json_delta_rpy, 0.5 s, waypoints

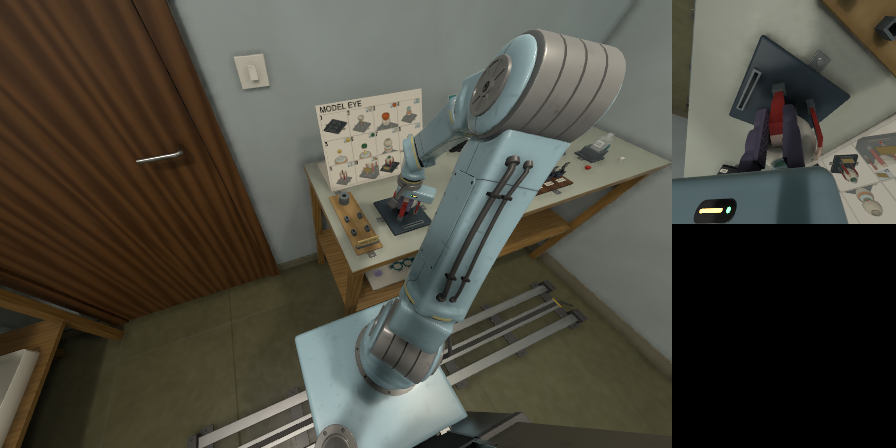R 403 -209 85, 0 0 -100, 71 70 0, 16. Base. Camera 11 158 601, 59 -22 -78, -35 -94 0

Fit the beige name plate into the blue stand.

{"arm": {"position": {"x": 1.2, "y": 0.6, "z": 11.2}, "rotation": {"roll": 0.1, "pitch": 0.3, "yaw": -0.3}, "grip": 0.36}, "base": {"forward": 0.0, "left": -0.5, "turn_left": 0.0}}
